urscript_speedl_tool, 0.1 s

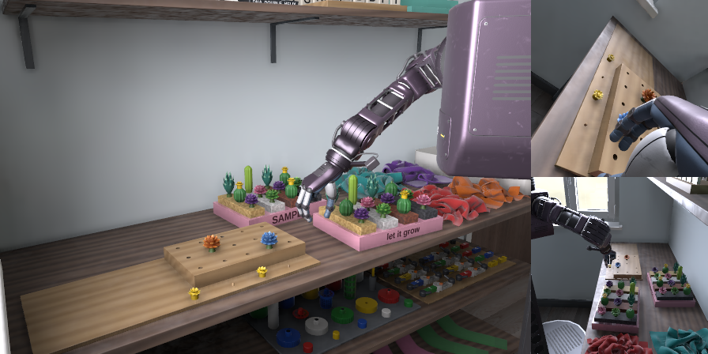R 110 334 920, -1 100 7, -95 1 -31, 32, tips 12 17 104, 20 62 105, 5 61 106, -9 34 55, -18 33 50. Base. Camera 1227, -1 26 97, 100 2 0

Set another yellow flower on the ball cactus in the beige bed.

speedl(in_tool([0.064, 0.219, 0.044, -0.01, -0.07, 0.04]), a=5)
rq_move(154)
set_thumb([0.000, 0.000, 0.000])
set_index([0.000, 0.000, 0.000])
set_middle([0.000, 0.000, 0.000])
set_ring([0.000, 0.000, 0.000])
set_little([0.000, 0.000, 0.000])
set_base([0.000, 0.000, 0.00])
